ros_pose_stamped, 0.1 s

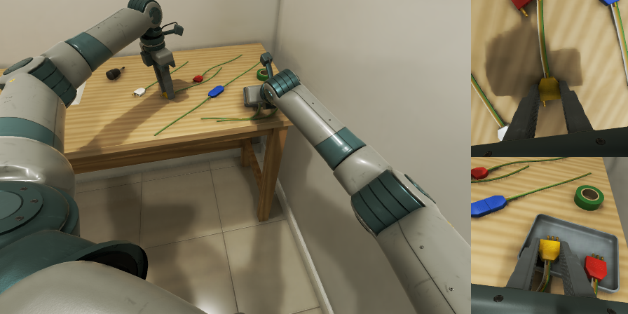R 752 366 23, 55 54 -63, 70 -71 0, 31. L 617 645 14, 3 -1 -100, -30 -95 0, 31. Camera 121 46 523, 55 35 -76, 54 -84 0
right_pose: {position: {x: 0.7525, y: 0.3658, z: 0.0226}, orientation: {x: -0.836, y: -0.344, z: -0.397, w: 0.162}}
right_gripper: {position: 0.0313}
left_pose: {position: {x: 0.6168, y: 0.6454, z: 0.0142}, orientation: {x: 0.988, y: -0.153, z: 0.017, w: 0.004}}
left_gripper: {position: 0.0313}

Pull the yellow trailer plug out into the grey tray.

right_pose: {position: {x: 0.7521, y: 0.3658, z: 0.0220}, orientation: {x: -0.836, y: -0.344, z: -0.397, w: 0.162}}
right_gripper: {position: 0.0413}
left_pose: {position: {x: 0.6175, y: 0.6450, z: 0.0136}, orientation: {x: 0.988, y: -0.153, z: 0.017, w: 0.004}}
left_gripper: {position: 0.0443}
